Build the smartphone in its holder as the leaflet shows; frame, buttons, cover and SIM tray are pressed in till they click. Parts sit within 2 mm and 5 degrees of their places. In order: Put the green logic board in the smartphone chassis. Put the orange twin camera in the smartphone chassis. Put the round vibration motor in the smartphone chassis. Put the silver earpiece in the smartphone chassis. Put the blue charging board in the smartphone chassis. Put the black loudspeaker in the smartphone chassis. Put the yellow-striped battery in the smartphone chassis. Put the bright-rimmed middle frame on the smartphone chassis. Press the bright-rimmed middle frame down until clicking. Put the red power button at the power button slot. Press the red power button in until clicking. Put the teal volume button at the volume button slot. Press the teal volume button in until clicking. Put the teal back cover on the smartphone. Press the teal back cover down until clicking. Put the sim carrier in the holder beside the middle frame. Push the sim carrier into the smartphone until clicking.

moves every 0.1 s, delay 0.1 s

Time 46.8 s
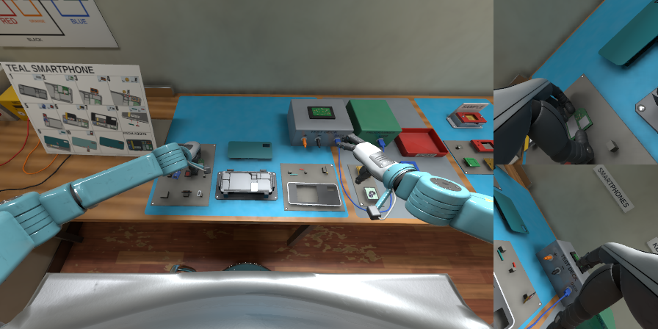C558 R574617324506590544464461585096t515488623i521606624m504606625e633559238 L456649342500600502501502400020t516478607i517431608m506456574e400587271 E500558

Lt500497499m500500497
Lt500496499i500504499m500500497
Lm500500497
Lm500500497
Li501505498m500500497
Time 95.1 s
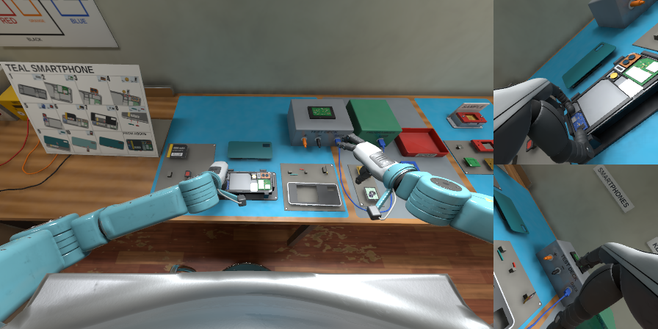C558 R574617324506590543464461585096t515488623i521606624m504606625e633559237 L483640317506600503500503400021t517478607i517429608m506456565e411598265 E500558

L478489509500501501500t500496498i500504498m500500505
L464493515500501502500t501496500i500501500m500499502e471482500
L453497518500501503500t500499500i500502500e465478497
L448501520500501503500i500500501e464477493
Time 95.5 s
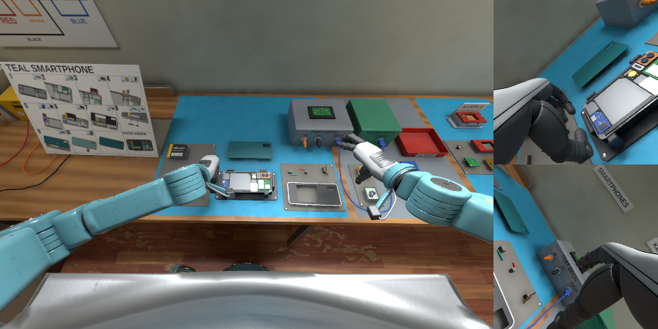C558 R574617324506590544464461585096t515488623i521606624m504606625e633559237 L474636320505600503499503400016t517475606i517433607m506456573e403594265 E500558

L450506519500501503500t500500499i500501500e469479491
L462509515t500497499i500503499m500500498e479484492
L475509509501500501500t501500500i500501499m500500501e488491494
L487507505t501499501i500499500m500500501
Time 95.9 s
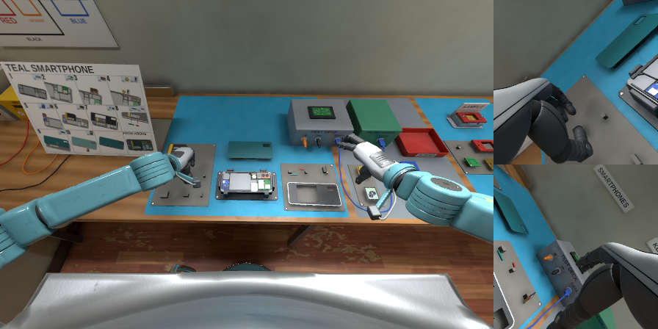C558 R574617324506590544464461585096t515488623i521606624m504606625e633559237 L454638328501600503497503400014t517474606i517434608m506456573e391585262 E500558

L494504502500500501500
Lt500499500
hold
hold
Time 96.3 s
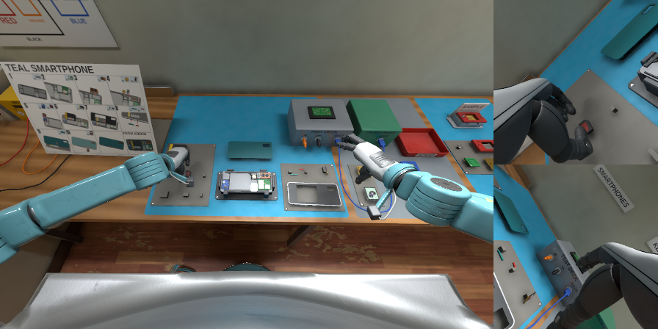C558 R574617324506590543464461585096t515488623i521606624m504606625e633559237 L450640329500600503497503400014t518473606i517433608m506456574e389584261 E500558

L500508500
L500516500
L500516499
L501510500
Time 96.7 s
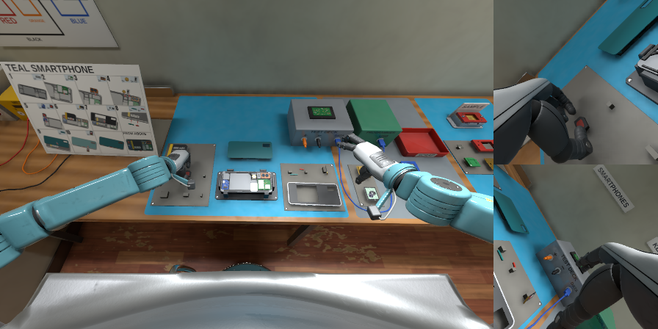C558 R574617324506590543464461585096t515488623i521606624m504606625e633559237 L450643329500600503497503400013t518473606i517433608m506456574e390585260 E500558

L500505500
L500502500
hold
Lt500498500i500503500
Lt500495500i500505500
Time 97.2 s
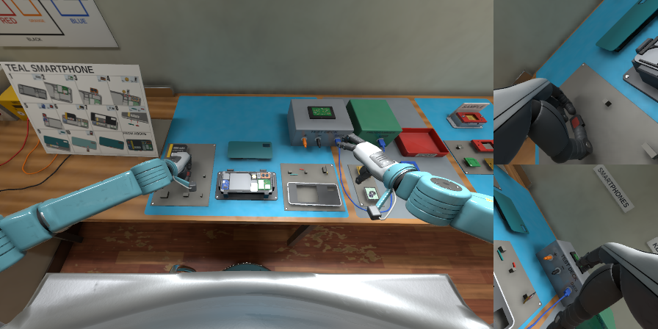C558 R574617324506590543464461585096t515488623i521606624m504606625e633559237 L450646329500600504497504400013t518473606i517433608m506456574e391586260 E500558

hold
Li501505500
Lt500501499i500502499m500500499
Lt500499499i501503498m500500497
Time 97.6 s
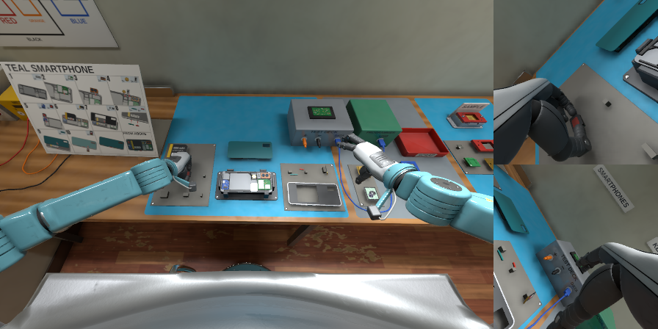C558 R574617324506590543464461585096t515488623i521606624m504606625e633559237 L450646329500600504497504400009t517470607i518436608m506456574e391586260 E500558

hold
Lt500496499i500503499m500500497
Lm500500497
Lm500500497
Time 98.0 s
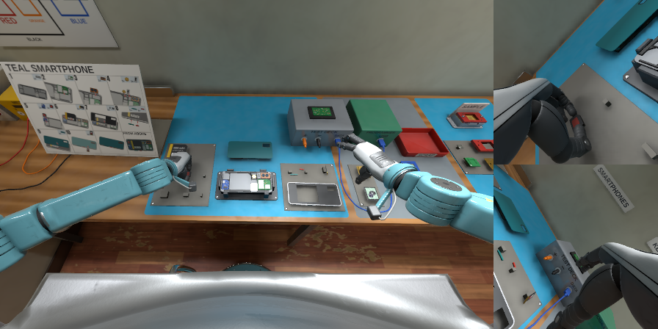C558 R574617324506590543464461585096t515488623i521606624m504606625e633559237 L450646329500600504497504400009t517470606i518436608m506456571e391586260 E500558

Lm500500497
L500500500
L500496500m500500497
L501491500
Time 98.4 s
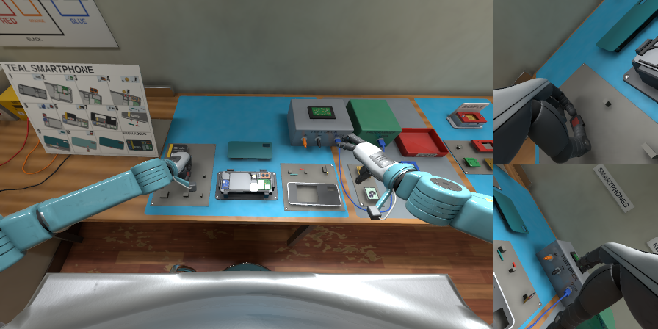C558 R574617324506590543464461585096t515488623i521606624m504606625e633559237 L450646329500600503497503400009t517470606i518436608m506456567e391586260 E500558

L509486499
L520483498
L536484495
L548488493e531515518
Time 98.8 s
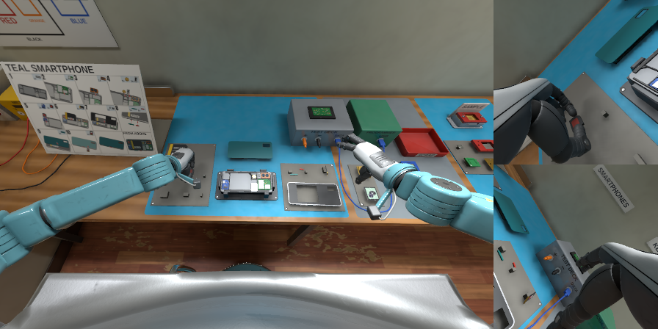C558 R574617324506590543464461585096t515488623i521606624m504606625e633559237 L456640328500600504497504400009t517470606i518436608m506456565e392587262 E500558

L554494492e538517519
L552499493500500499500
L541504494
L527505496
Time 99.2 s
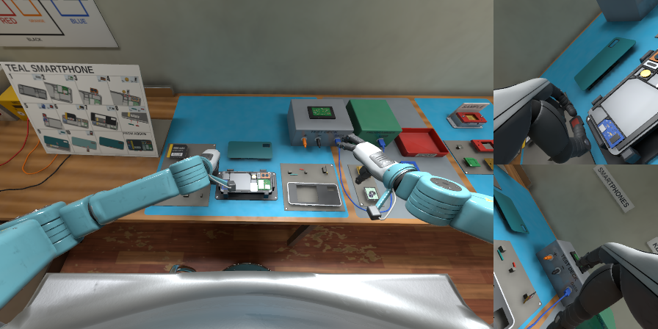C558 R574617324506590543464461585096t515488623i521606624m504606625e633559237 L478638325501600503497503400009t517470606i518436608m506456565e407594269 E500558

L514504498
L506503499
hold
hold
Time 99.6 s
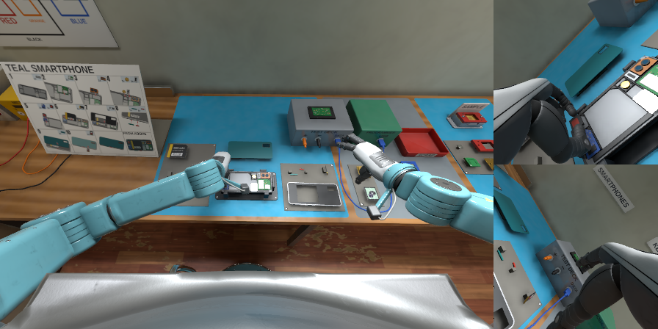C558 R574617324506590543464461585096t515488623i521606624m504606625e633559237 L483640324501600503497503400009t517470606i518436608m506456565e414597270 E500558

L500500500
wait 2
L500500500501501499500
L500500500502502498500
L500500500502502497500
L500500500503502497500
